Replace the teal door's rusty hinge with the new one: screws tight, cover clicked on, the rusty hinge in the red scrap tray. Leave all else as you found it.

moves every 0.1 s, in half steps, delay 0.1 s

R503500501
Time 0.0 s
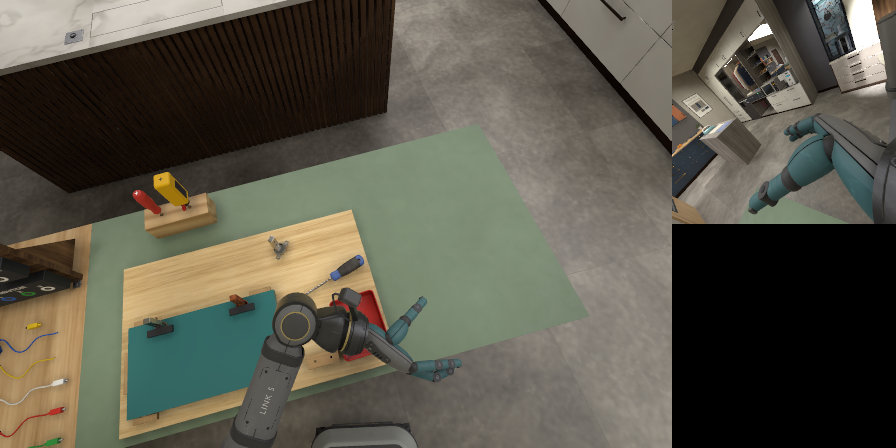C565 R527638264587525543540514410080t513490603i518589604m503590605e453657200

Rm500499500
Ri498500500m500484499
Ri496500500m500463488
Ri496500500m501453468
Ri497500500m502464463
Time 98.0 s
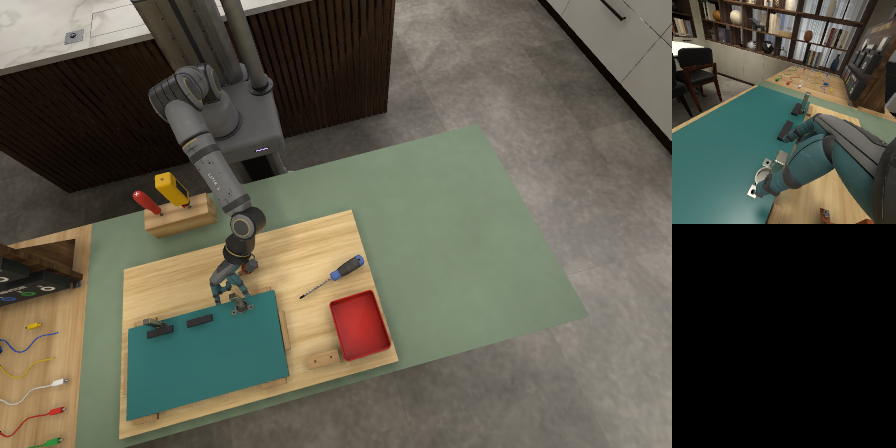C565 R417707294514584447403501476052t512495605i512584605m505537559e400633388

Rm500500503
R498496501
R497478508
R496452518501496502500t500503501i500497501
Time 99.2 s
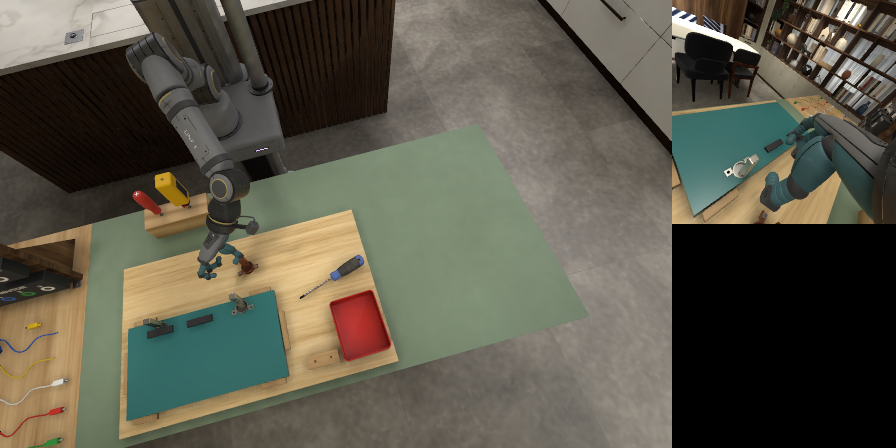C565 R419685308509596475428489431024t513513591i514562591m505537562e392616402

R517564545535430536500t501509500i500495500
R518596543533436532500t500503500i500499500
R516622539529442530500t499497499i500497499m500500499
R513632534525450525500t499497500i500498500m499500500
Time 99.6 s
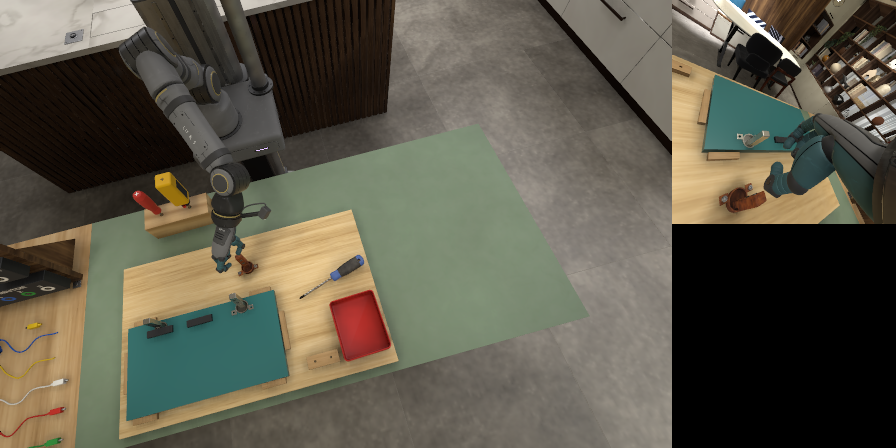C565 R422695316495600494461493408013t514522591i514557591m505537562e391617401

R509622525519462519500t500502500
R507604517513476511500
R502574508t501504500i500499500
R502550504t500501499i500497499m501500500
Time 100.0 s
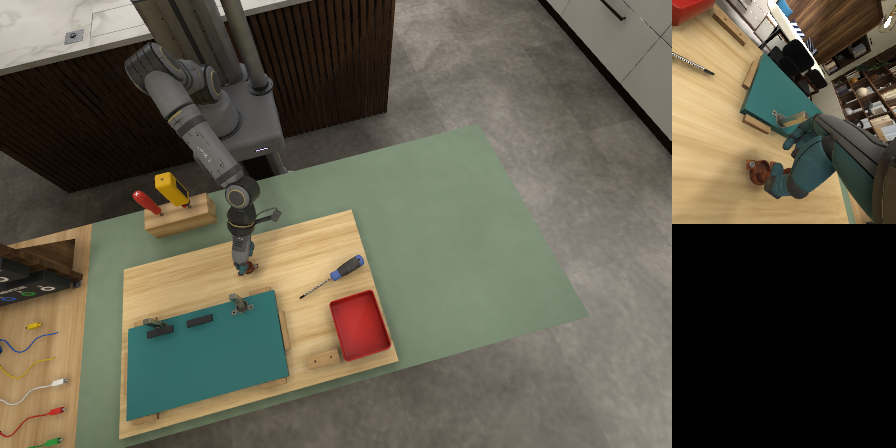C565 R423714320485599503480500402011t514522591i514556591m505537562e393622395

R498526501t500501500i500499500
R498514501t500501500i500498500
Rt501504499i501496499m500500498
R500500500t501501500i500501500m499500500
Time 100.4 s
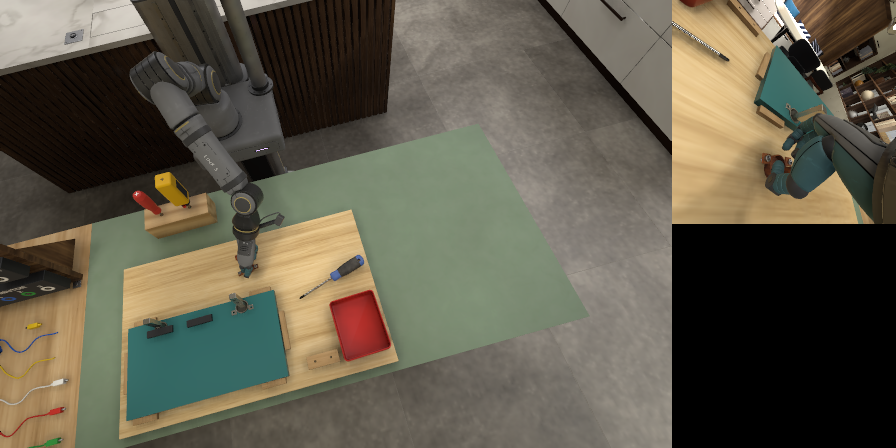C565 R423719320485599503481500402009t514524590i515554591m506537562e394624394

Rm500500501
Rt500499501
hold
hold
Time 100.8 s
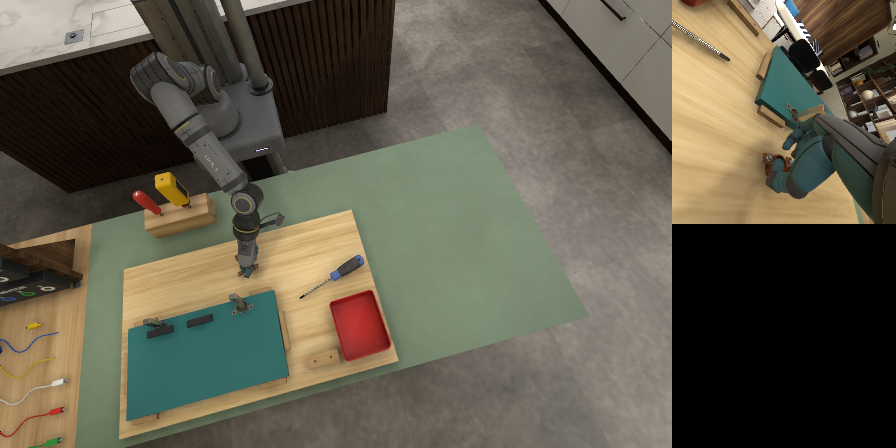C565 R423718320485599503481500402009t515524591i515555591m506537563e394624394

R501508497
R500516496e499512489
R500522496e500514487
R501522497e500514487
R499518498
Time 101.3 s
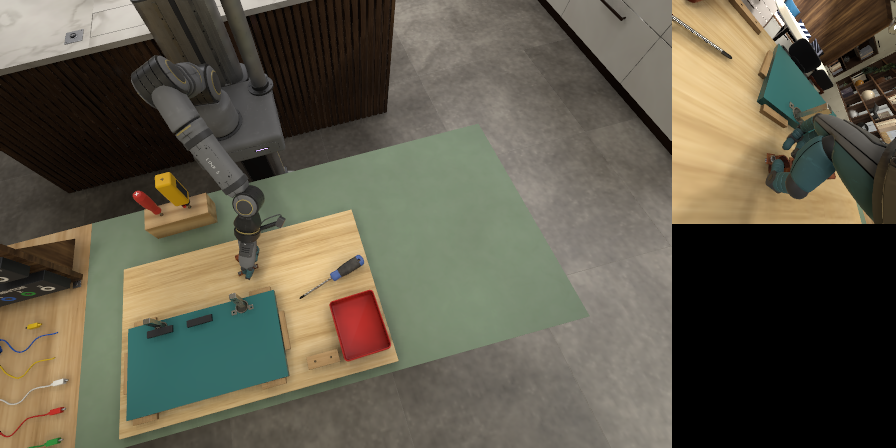C565 R423721320485599503481500402009t515524591i515555591m506537563e394626392

R500514500
R500510500
R500506500
hold
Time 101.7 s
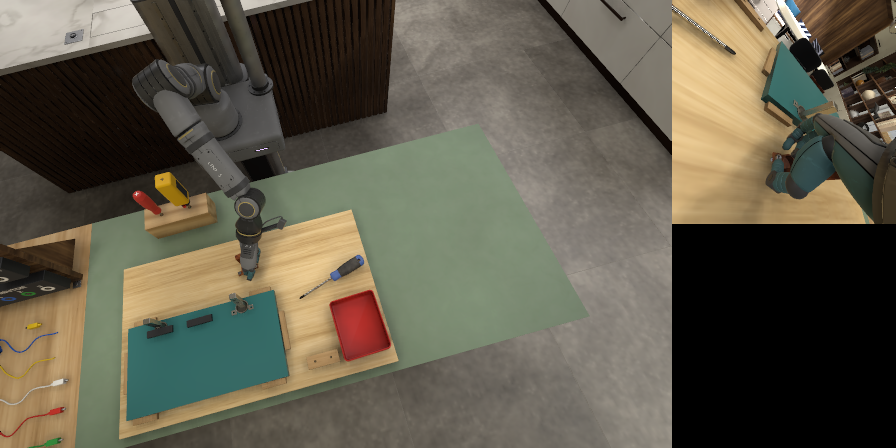C565 R424723320485599503481500402009t515524591i515555591m506537563e394627391

hold
Rt500503500i500498501
Rt500505500i500495501
Ri500495500
Ri501494500
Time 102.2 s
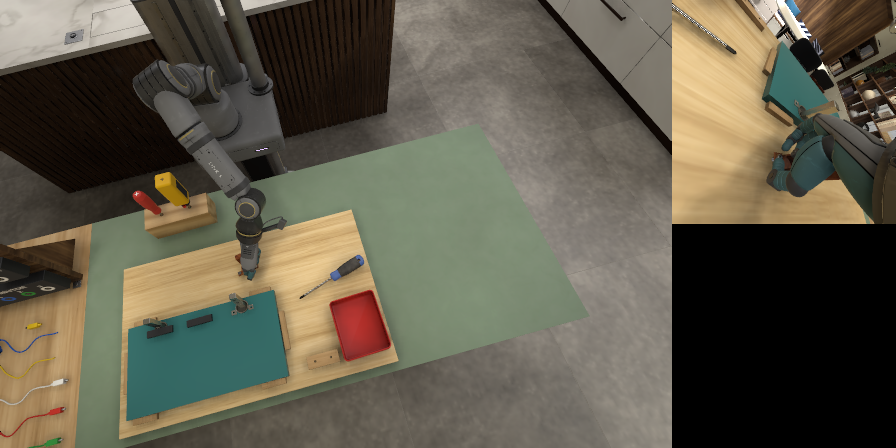C565 R424723320485599503481500402003t515528591i515551592m506537563e394627391

Ri501494500
Ri501495500
Rt500502499i501494499
Rt500500499i500498499
